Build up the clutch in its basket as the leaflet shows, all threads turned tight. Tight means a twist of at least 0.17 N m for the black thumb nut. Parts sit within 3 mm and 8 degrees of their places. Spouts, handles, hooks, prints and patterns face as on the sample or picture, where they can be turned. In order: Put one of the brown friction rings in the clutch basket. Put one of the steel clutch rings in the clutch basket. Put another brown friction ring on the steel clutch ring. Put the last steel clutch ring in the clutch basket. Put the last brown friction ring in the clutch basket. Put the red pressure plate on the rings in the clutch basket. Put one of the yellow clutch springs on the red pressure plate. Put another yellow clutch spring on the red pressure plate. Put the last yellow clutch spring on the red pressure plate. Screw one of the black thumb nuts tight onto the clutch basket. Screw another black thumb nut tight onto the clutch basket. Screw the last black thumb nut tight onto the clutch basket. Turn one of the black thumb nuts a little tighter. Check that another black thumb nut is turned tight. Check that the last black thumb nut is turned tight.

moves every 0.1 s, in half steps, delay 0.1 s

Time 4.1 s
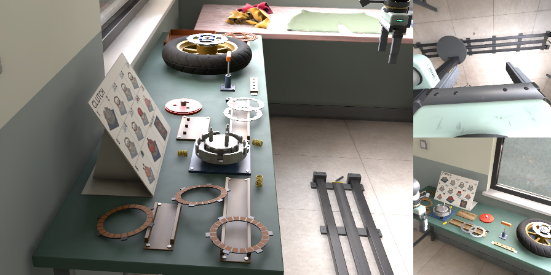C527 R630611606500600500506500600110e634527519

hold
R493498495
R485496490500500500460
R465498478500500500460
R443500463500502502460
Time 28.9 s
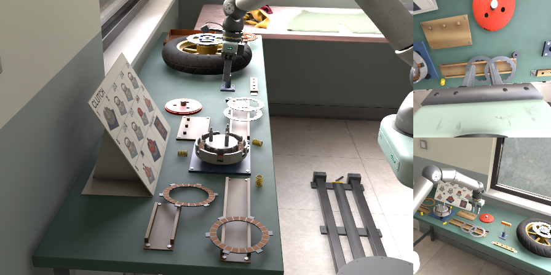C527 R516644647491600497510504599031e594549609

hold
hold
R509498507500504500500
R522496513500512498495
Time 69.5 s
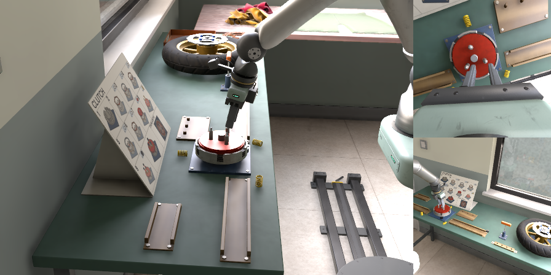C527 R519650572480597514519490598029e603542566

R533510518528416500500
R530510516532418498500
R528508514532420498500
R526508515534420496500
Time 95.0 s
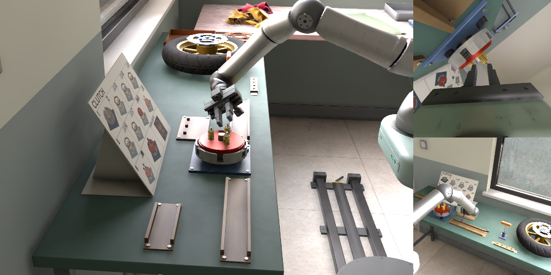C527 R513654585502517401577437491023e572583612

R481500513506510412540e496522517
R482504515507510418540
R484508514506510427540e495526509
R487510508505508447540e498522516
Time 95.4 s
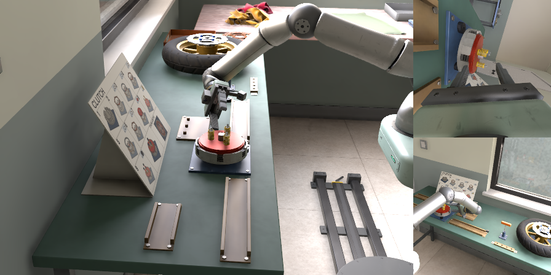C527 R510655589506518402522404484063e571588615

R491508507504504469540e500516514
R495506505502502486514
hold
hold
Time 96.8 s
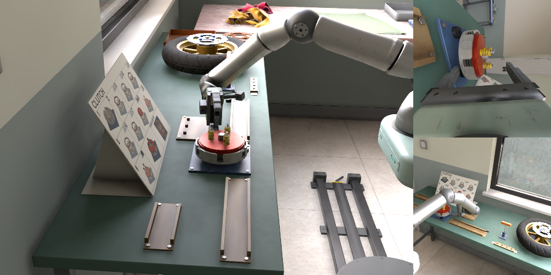C527 R509658583507519402501402481110e570591615

R501500480
R501500480502500500500
R501500480
R502500482
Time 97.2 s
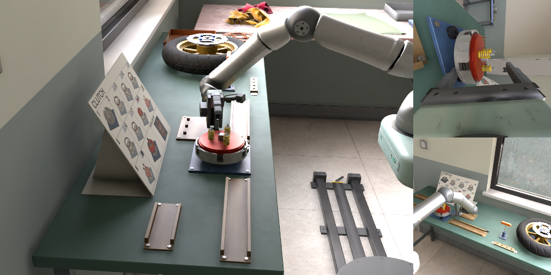C527 R509659579507519402501402481110e570589613

R495500491
R490500497
R488500500
R488500498
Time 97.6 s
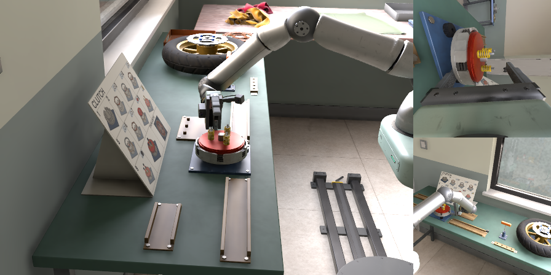C527 R507659577507519402501402481110e569589612

R486500498
R486500498
R486500500
R488500500
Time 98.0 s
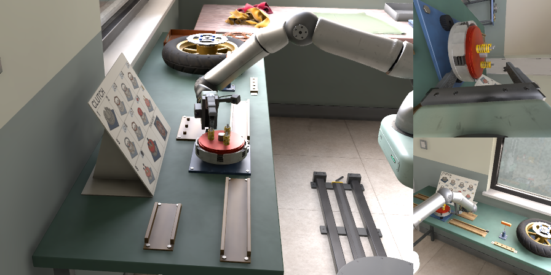C527 R504659576508519402501402481110e568592611

R488500500
R486500498
R486500500
R490500499
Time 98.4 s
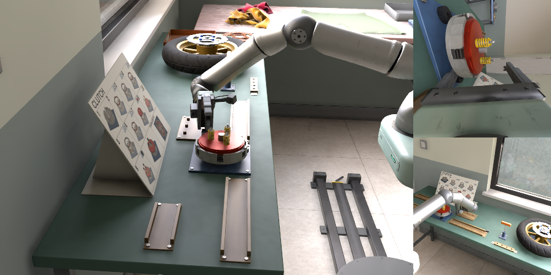C527 R501659576508519402501402481110e568595611

R494502499
hold
R500500500
hold
hold
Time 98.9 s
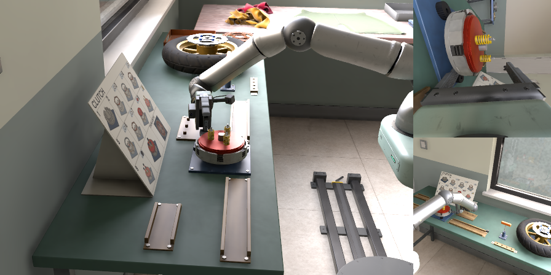C527 R500659576507519402501402481110e567596611

R501500508
R502500518
R499500526
R498500529
R497498527
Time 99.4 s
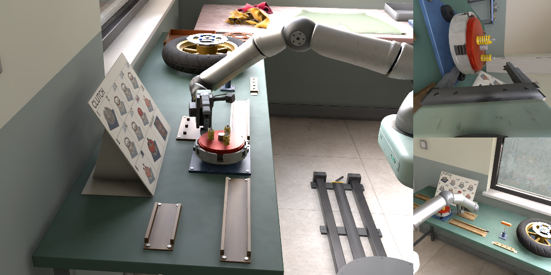C527 R500659580507519402501402481110e568597613

R497494525
R497492521
R496490517
R497494508
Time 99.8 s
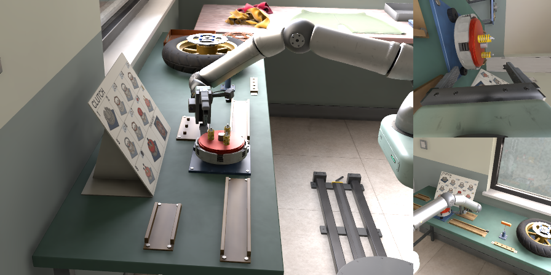C527 R500657585507520402501402481110e568599616

hold
hold
hold
hold
R500496500500498512460
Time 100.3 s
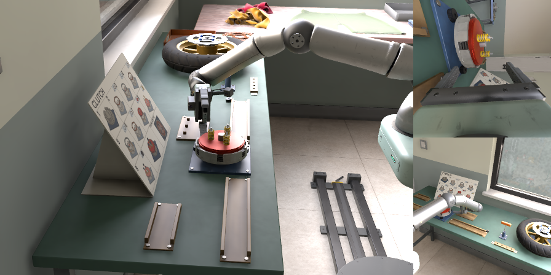C527 R499657586507519402501402481110e568599616

R500492500501494524460
R500490500504490544460
R498488498506484564460
R498484498511474579464
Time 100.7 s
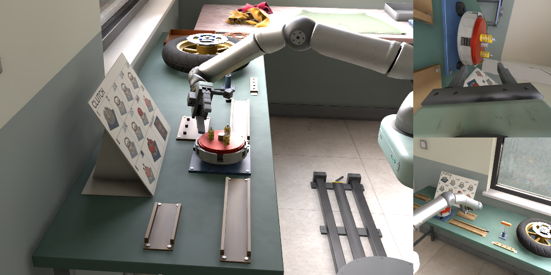C527 R499655586508523403528406479070e569597616

R498486498518466588500e503464477
R498488498524460590500
R497488496527454585500
R494490499531446581500
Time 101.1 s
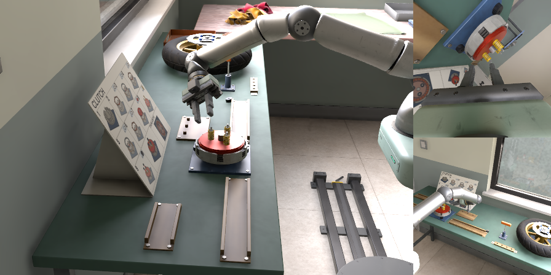C527 R499652586511545411584448484034e570589612

R494494499536440576500
R494494497538434570500
R493494495536428562500
R491498495536424556500
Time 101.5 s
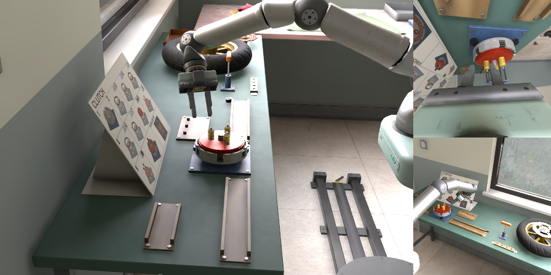C527 R498650585515574435597501524034e571579603

R492500497533418550500
R492502497530412542500
R491504495525408537500
R493504495518406530500
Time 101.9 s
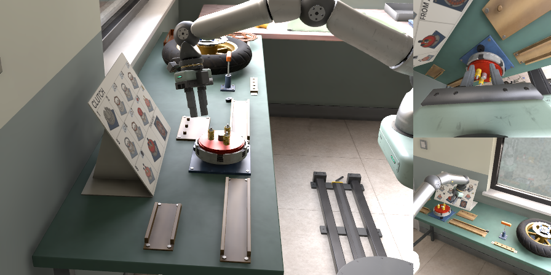C527 R495651585516593466558519579034e572574593

R494506497513404524500
R494508497507400519500
R496506497500400516500
R494508497492400515500
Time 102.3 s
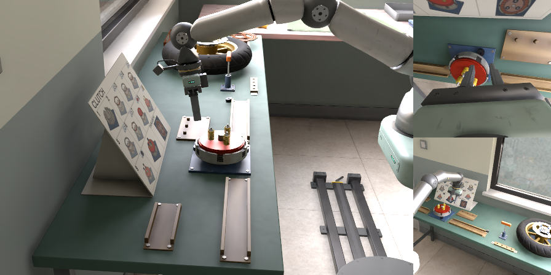C527 R494652584516598487484516597034e572573587

R494508497485400512500
R494508499485400510500
R496508497483400510500e495508509
R496508497483400512500e495506511
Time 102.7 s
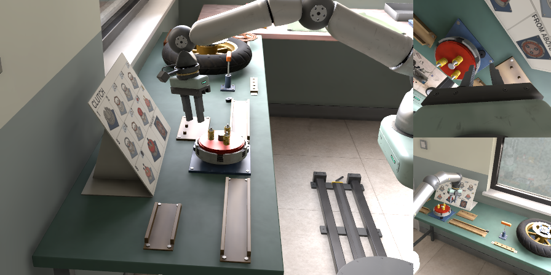C527 R493654583516598489419519556034e572575590

R496510497483400512500e498508514
R497512496483400510500
R496512497483400510500
R496514499483400512500
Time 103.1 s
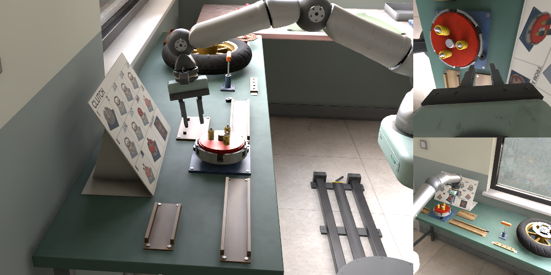C527 R492656582516598489403514481034e571577593

R499518496485402512500
R501526496487420510500
R503532496491444507500
R504530497495470505500
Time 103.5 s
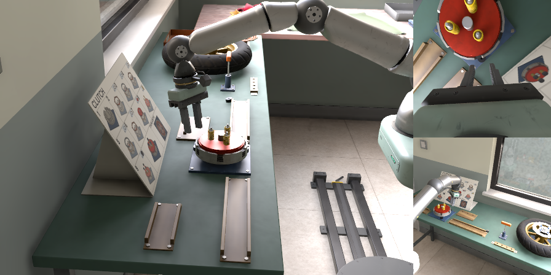C527 R492661581515598489435501424034e570580596

R505524495498490500500
R502516498
hold
hold
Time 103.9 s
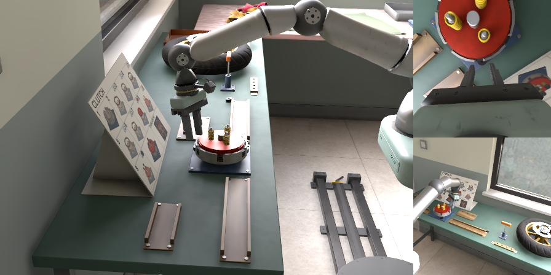C527 R492665581515598489442500419034e569581597

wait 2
R502508500
R504520497
R506530497
R508536497
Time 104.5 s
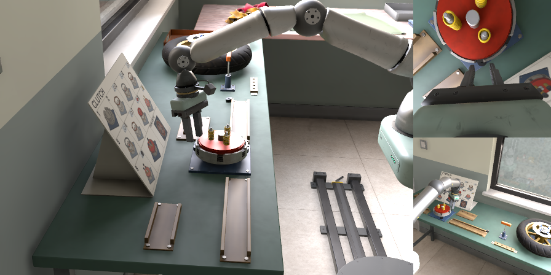C527 R493667581515598489442500419034e569582597

R506528497
R502518498
hold
hold
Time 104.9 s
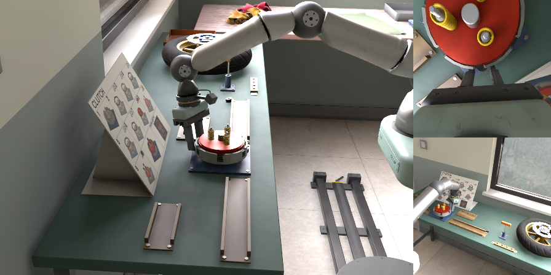C527 R494673580515598489442500419034e568583597

R500500500500500500484
hold
hold
hold
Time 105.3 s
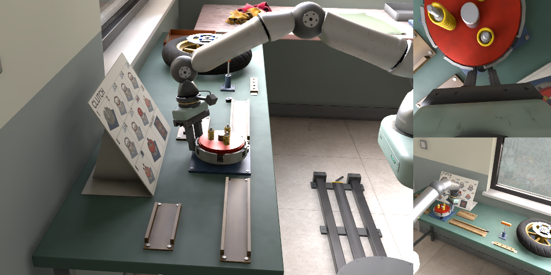C527 R494674580515598489442500419024e568583597

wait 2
R495498505
R487498508
R483498510
R483494510
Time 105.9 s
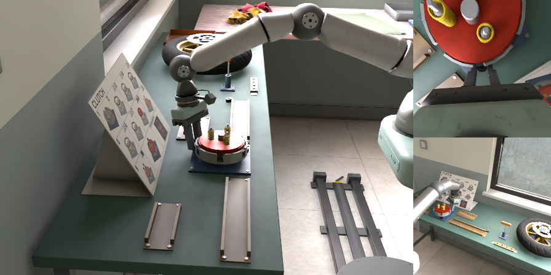C527 R492673581515598489442500419024e568585597

R489480508
R494464503
R500440498500494502500
R505420493500484500500
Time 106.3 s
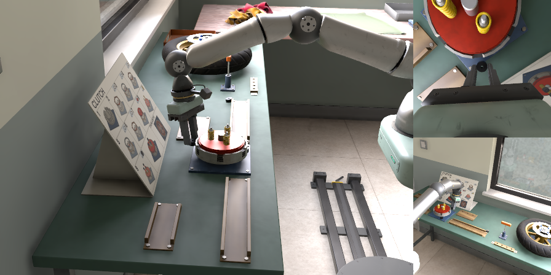C527 R490669583515598489442500419024e567586597

R523414477500462500500
R541424458500444500500
R550446451500444500500
R546470453500456498500
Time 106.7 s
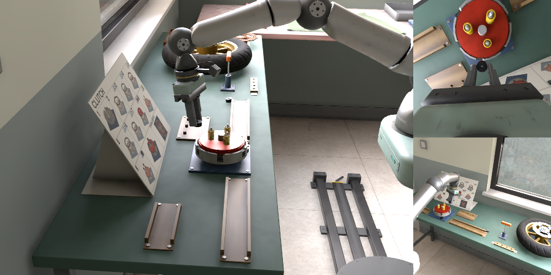C527 R495651577517598493466499406024e572574595

R534494467500474498500
R520508481500486500500
R509508493
hold
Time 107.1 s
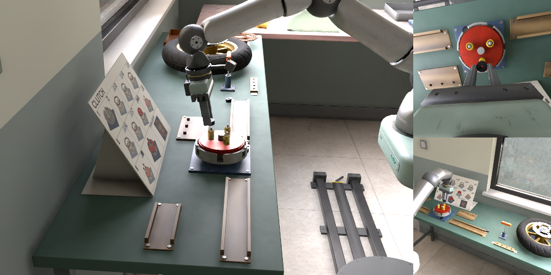C527 R502649570518598498489500401024e576567593

hold
hold
hold
R500506500500500498500
R500514502
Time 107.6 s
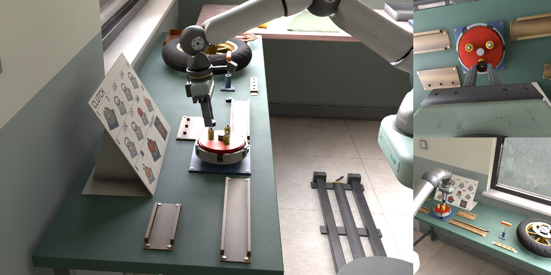C527 R503649569518598498489500401024e576567593

R500516502
R500512500500504500500
R498508500500520500500
R500504502500540500500
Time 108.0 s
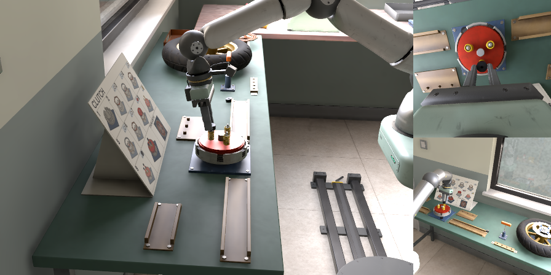C527 R503652570519598497486500401024e575568593

R498502502500570502500
R500502502500594500500
R500502502500604500500
R500502502500606500500
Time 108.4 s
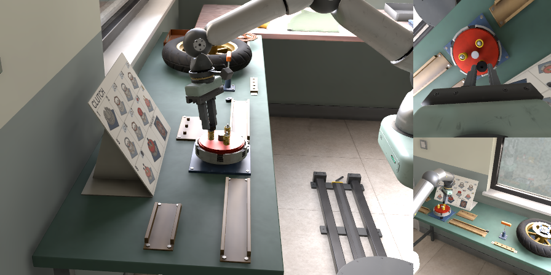C527 R503652570514598486434499425024e578565594

R502502502502606500500
R502502502502606500500
R502502502500606500500e530460470
R502502500500606500500
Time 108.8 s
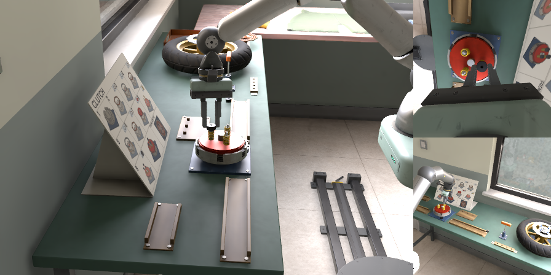C527 R504652570500598480400499498024e584556593

R502502500502606500500
R502502500502606498500
R502502498500604498500
R502502498500604500500
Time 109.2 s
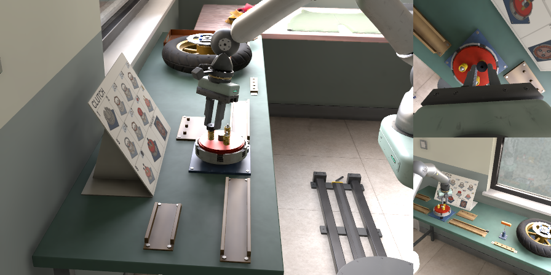C527 R505652570486598487430499572024e590549583

R502502498500606500500
R500502498500606500500
R500502498500606500500
R500502498500606500500
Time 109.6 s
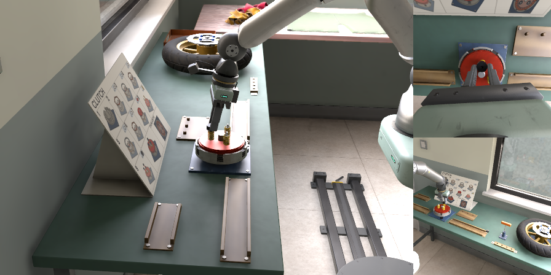C527 R505652569480598501504499600024e594548569

R498502498500606500500
R498502498500606500500e491540431
R498502498500606500500
R496502499500606500500
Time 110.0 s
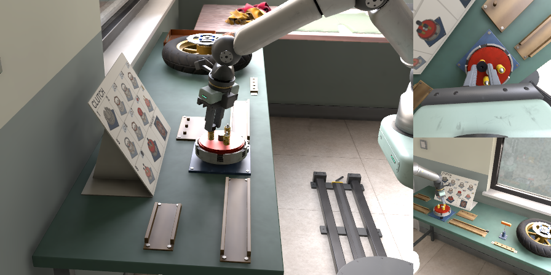C527 R505652569488598515576499565024e593554554

R496502501500606500500
R496502501500606500500
R496502501500606502500
R496502501500606502500
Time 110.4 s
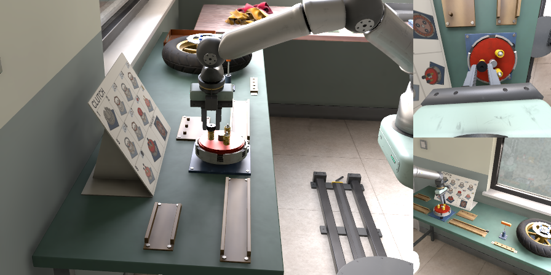C527 R504652568503598519599499489024e588565546

R496502503500606500500
R496502503500598500500
R498502500502560500500
R498502500502520500500
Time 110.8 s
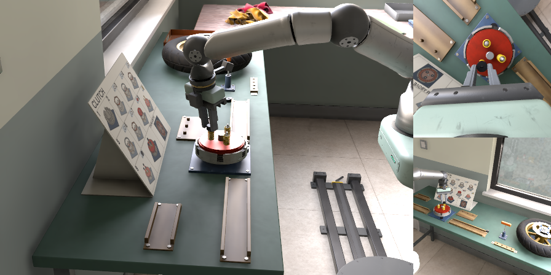C527 R503652569515598512565499424024e582574547

hold
hold
R498502500500500502510
R498502500498500502508
